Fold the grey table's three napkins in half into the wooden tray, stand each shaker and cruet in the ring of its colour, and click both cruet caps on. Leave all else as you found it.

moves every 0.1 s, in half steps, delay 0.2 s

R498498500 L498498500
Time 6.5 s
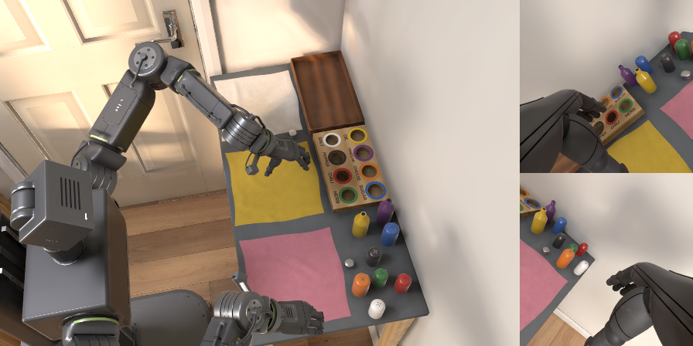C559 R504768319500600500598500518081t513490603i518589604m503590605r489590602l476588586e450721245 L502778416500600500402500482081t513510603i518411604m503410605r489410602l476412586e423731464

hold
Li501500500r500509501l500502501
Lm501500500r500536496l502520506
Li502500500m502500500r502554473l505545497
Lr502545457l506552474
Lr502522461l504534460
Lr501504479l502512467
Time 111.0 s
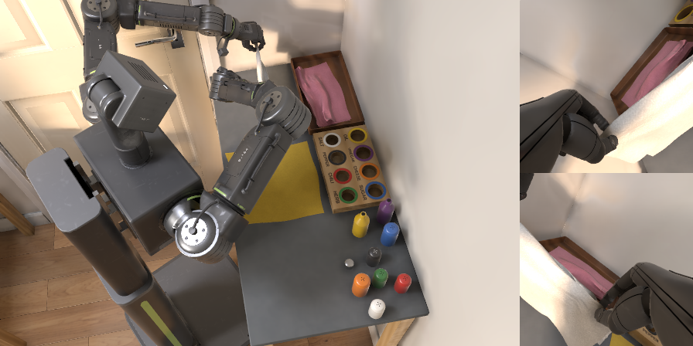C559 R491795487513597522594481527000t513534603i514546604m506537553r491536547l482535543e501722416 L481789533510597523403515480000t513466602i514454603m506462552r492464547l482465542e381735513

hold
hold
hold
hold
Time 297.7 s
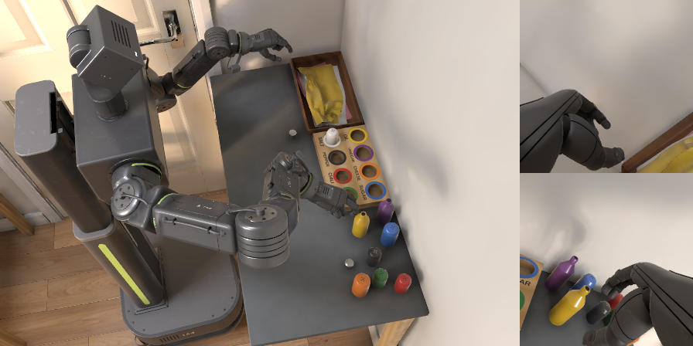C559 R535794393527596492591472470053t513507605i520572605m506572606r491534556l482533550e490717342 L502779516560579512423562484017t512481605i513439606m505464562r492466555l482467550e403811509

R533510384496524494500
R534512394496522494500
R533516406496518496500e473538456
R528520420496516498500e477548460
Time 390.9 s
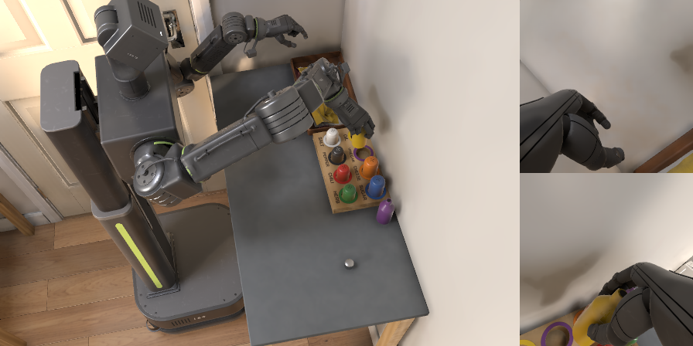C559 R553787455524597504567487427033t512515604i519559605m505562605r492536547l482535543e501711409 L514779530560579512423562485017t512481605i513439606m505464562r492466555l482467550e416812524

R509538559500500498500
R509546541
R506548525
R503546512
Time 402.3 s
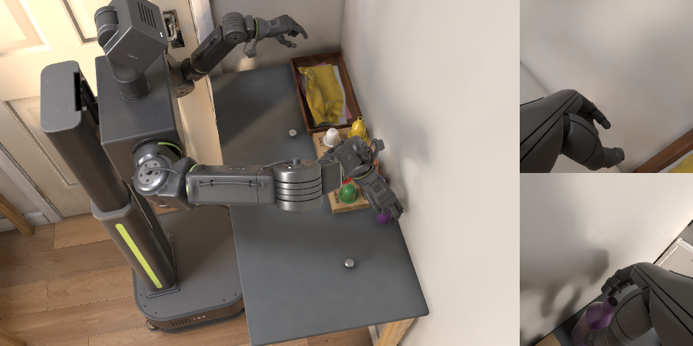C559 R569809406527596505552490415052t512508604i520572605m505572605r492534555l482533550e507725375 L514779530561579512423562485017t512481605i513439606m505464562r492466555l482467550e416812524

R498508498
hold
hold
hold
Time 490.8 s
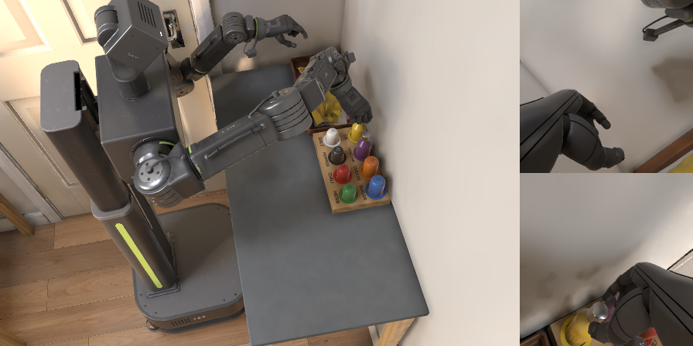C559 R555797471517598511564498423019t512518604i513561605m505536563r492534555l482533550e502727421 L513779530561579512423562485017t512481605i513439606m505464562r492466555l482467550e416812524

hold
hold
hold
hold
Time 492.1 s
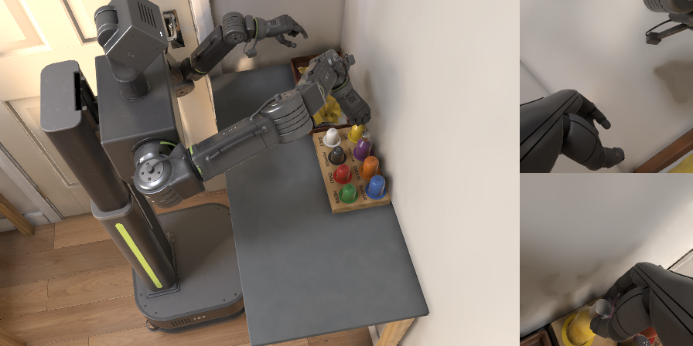C559 R555799471517598511564498423011t512522604i513555606m505536563r492534555l482533550e503730420 L513779530561579512423562485017t512481605i513439606m505464562r492466555l482467550e416812524

Rt501514496i502488496
Rt501514496i502488496m500500497l501500498
Rm500500497r500500498l500500498
Rr500500498
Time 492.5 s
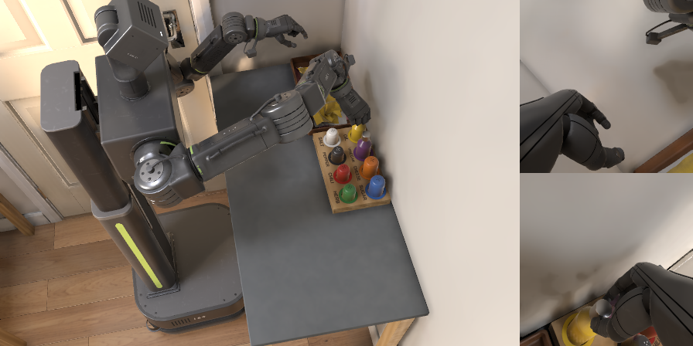C559 R555800471517598511564498423009t512523604i513553605m505537560r492534553l482533548e503730420 L514780530560579512423562485017t512481605i513439606m505464562r492466555l482467550e416812524

Rm500500497r500500498l500500498
hold
Rm500500497r500500498l500501498
hold
hold
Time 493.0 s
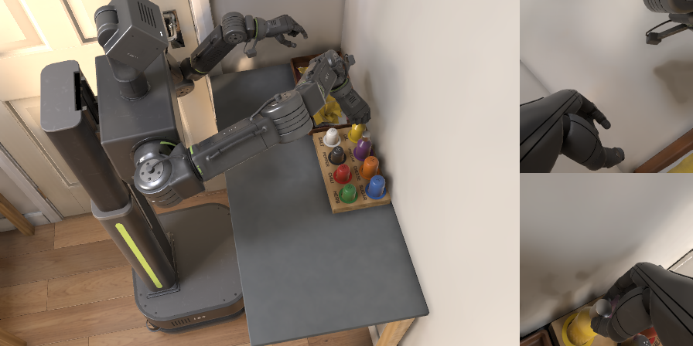C559 R555800471517598511564498423009t512524604i513553605m506537556r492534550l482533545e503730420 L514779530561579512423562485017t512481605i513439606m505464562r492466555l482467550e416812524

R498496498m500501498r500501498l500501499
R498494498
R498492498
R498492498
R498492496
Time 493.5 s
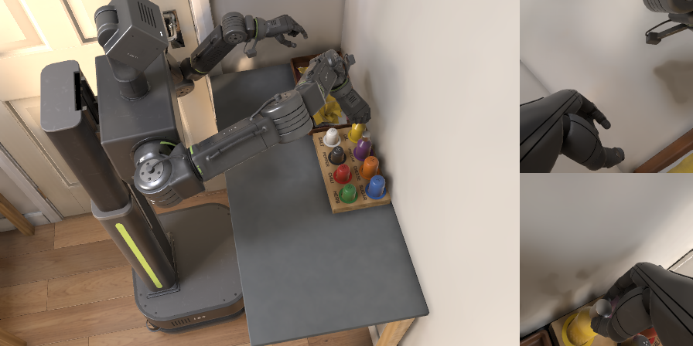C559 R555799471517598511564498423009t512524604i513553605m506538553r492535548l482535543e503729420 L514779530561579512423562485017t512481605i513439606m505464562r492466555l482467550e416812524

R498492496r499501499
hold
hold
hold
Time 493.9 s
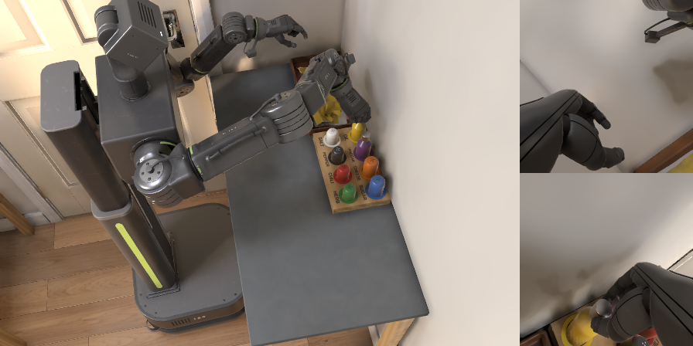C559 R555798471517598511564498423009t512524604i513553605m506538553r492535547l482535543e503729420 L514779530561579512423562485017t512481605i513439606m505464562r492466555l482467550e416812524

R498496498
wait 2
R498500498
R498502498
R498504498
R498504498
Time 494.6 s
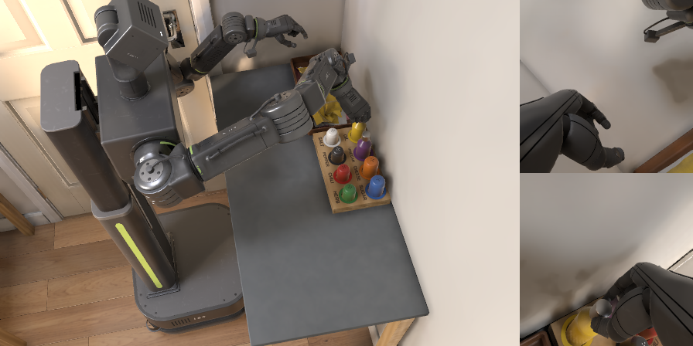C559 R555798471517598511564498423009t512524604i513553605m506538553r491535547l482535543e503729420 L513779530561579512423562485017t512481605i513439606m505464562r492466555l482467550e416812524

R498504498
hold
R498502498
hold
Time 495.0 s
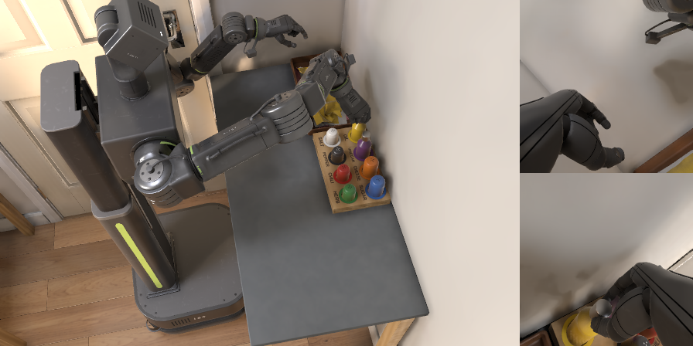C559 R555799471517598511564498423009t512524604i513553605m506538553r491535547l482535543e503729420 L514779530561579512423562485017t512481605i513439606m505464562r492466555l482467550e416812524

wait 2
Rt501510498i501491498r500501500
Rt500503499i500497499r500501500
Rt500499500i500501500r500499500
Rt500498500r500499500
Rt500498500i500501500
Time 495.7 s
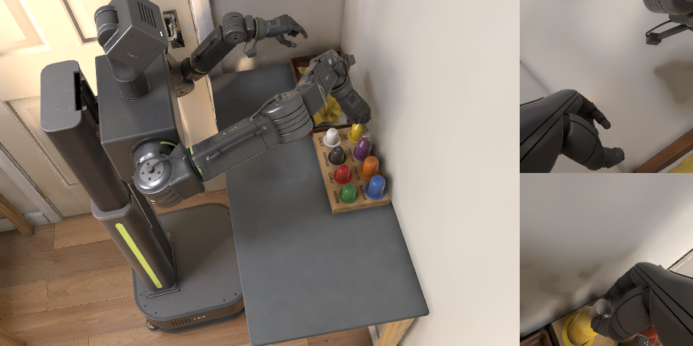C559 R555800471517598511564498423010t512523604i513554605m506538553r491536547l482535543e503730420 L513779530561579512423562485017t512481605i513439606m505464562r492466555l482467550e416812524

Rt500498500i500502500
Rt500496500i500504500
Rt500497500
Ri500503500m500500502r500500501l500500501
Ri500502500m500500505r500499503l500499503
Rm500498506l501498504
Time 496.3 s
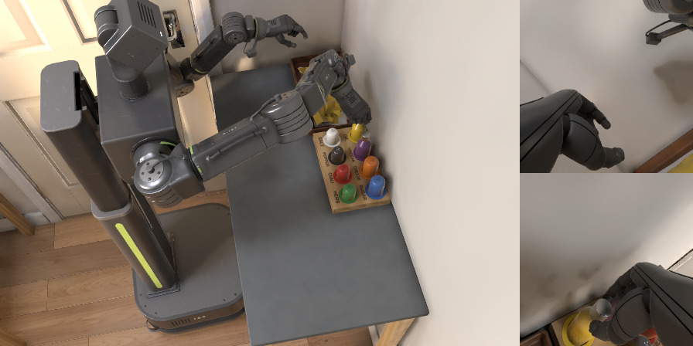C559 R555800471517598511564498423017t512519604i513558605m506538553r491535547l482535543e503730420 L513779530561579512423562485017t512481605i513439606m505464562r492466555l482467550e416812524

Ri500501500m500499506r500499505l500499503
Rm500500505r500500504
Rl500500501
Rr500500502l500500501
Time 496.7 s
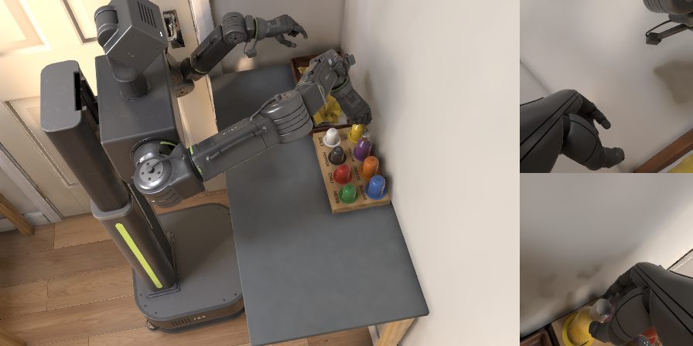C559 R555800471517598511564498423018t512518604i513560605m506536559r491534551l482534547e503730420 L513779530561579512423562485017t512481605i513439606m505464562r492466555l482467550e416812524

Rr500500502l500500501
Rt501499500l500500501
hold
Rl501500501
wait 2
R498494496l500499501
R498488496
R498482498e496488500
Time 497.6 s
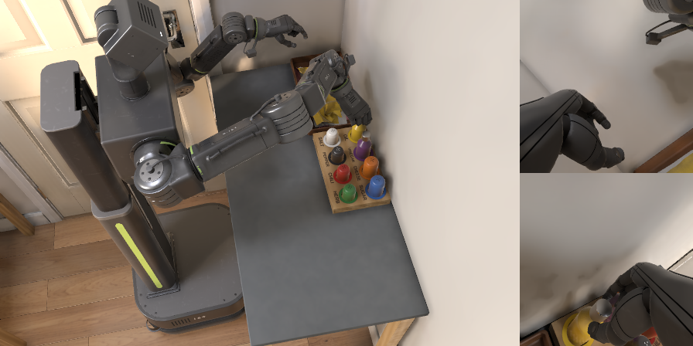C559 R555800471517598511564498423019t513517604i513561605m506537562r491534555l482534549e503730420 L513779530561579512423562485017t512481605i513439606m505464562r492466555l482467550e416812524

R496476498e496484502
R496474498e494480504
R496470498e494478502
R492468495500498500500
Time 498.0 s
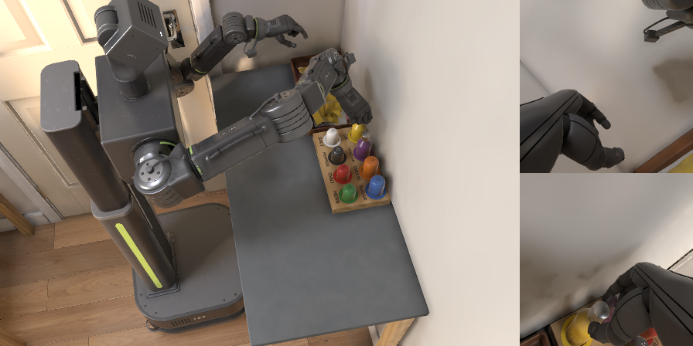C559 R555798471517598512564498423019t513517604i513561605m506537562r491534555l482533550e502728420 L514780530561579512423562485017t512481605i513439606m505464562r492466555l482467550e416812524

R488462495500494500500
R479462492502488500500
R469460491502482500500
R459460487500476500500
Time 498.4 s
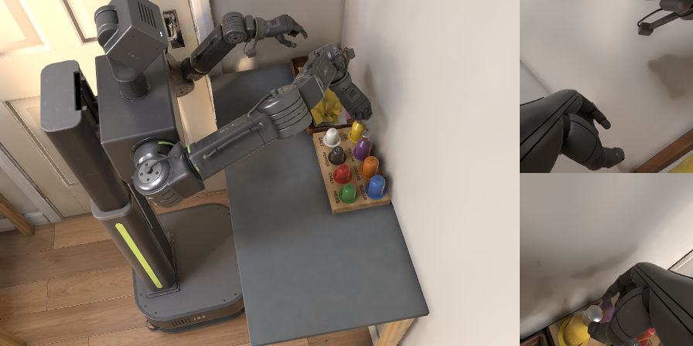C559 R554793471517598512565498424019t513517604i513561605m506537562r491534555l482533550e502724419 L513779530561579512423562485017t512481605i513439606m505464562r492466555l482467550e416812524

R451462482496470498500e495446458
R444466477492462497500e490438455
R438470473490458497500
R434474469488454497500
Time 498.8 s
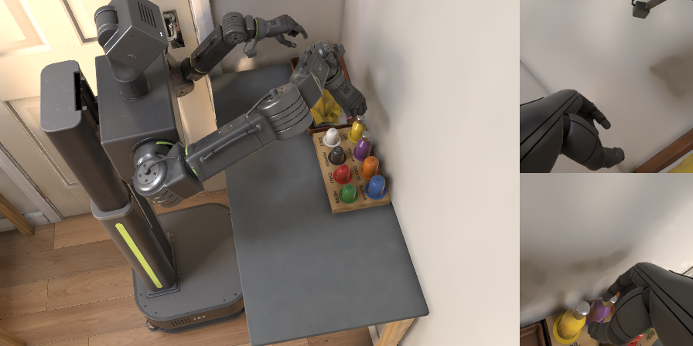C559 R549787470516598514573497432019t513517604i513561605m506537562r491534555l482533550e502716413 L514779530561579511423562485017t512481605i513439606m505464562r492466555l482467550e416812524

R432478467488454497500
R428480466486454497500
R424482468486454495500e481454456
R422484470487456493500e479456462
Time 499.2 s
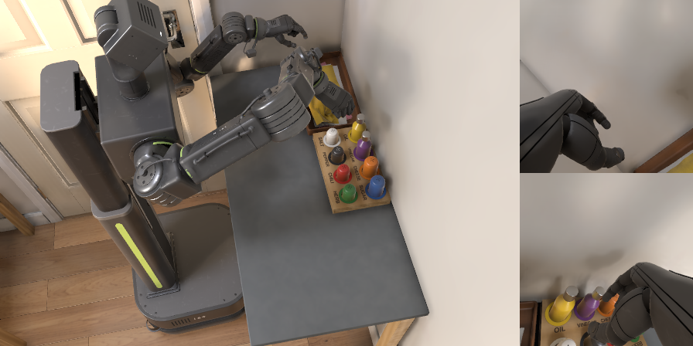C559 R539782466515598512588492452019t513517604i513561605m506537562r491534555l482533550e500706405 L513779530561579511423562485017t512481605i513439606m505464562r492466555l482467550e416812524

R422486472489458491500e478460468
R426488474491462491500e480466472
R432490475491464491500
R438494477493468491500
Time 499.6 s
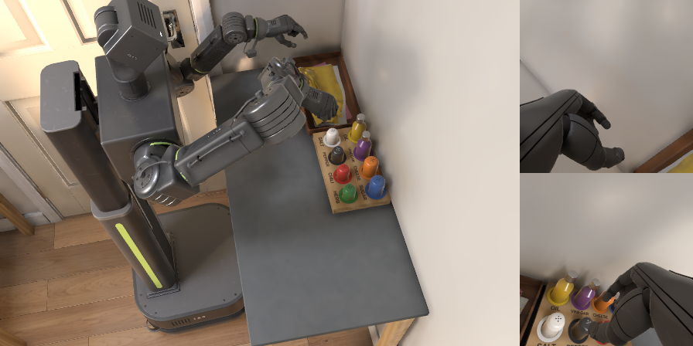C559 R527780461517598509596486476019t513517604i513561605m506537562r491534555l482533550e496699399 L513779530561579511423562485017t512481605i513439606m505464562r492466555l482467550e416812524

R441496479493472489500
R447496482495476490500
R453496484495480492500
R459498487496484494500
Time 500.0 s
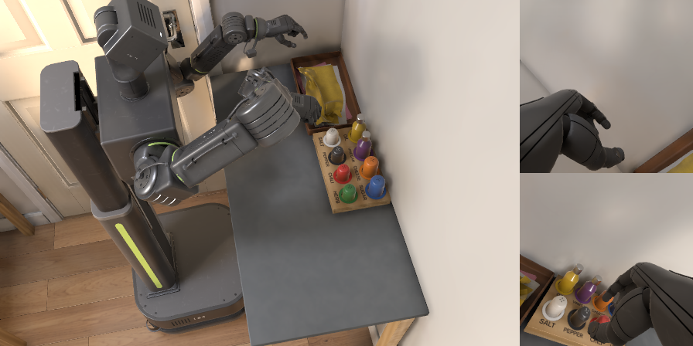C559 R517779457521598508598480495019t513517604i513561605m506537562r491534555l482533550e494695395 L513779530561579512423562485017t512481605i513439606m505464562r492466555l482467550e416812524

R465498487496486494500e490488503
hold
hold
hold
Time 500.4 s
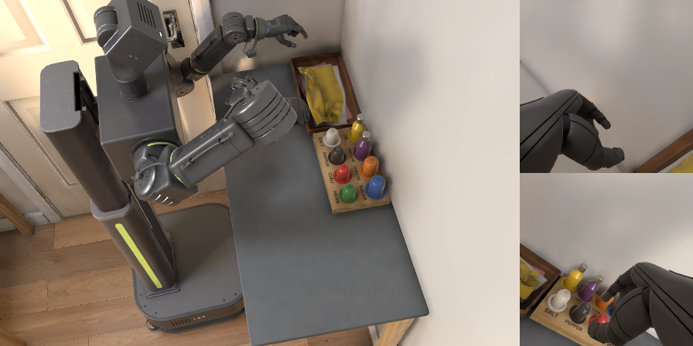C559 R510778455524597508597475506019t513517604i513561605m506537562r491534555l482533550e492693395 L513779530561579512423562485017t512481605i513439606m505464562r492466555l482467550e416812524

hold
hold
hold
hold
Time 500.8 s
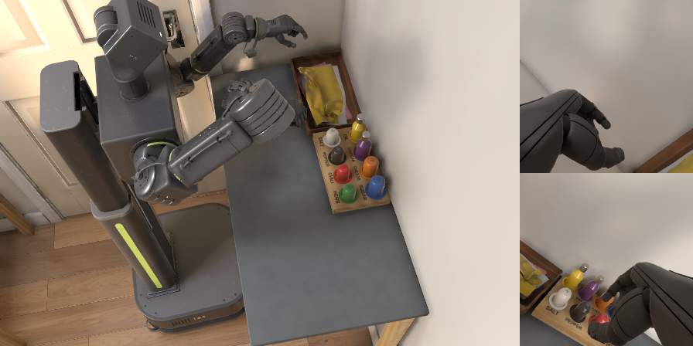C559 R509778455525596508596474508019t513517604i513561605m506537562r491534555l482533550e492692395 L513779530561579512423562485017t512481605i513439606m505464562r492466555l482467550e416812524

hold
hold
hold
hold
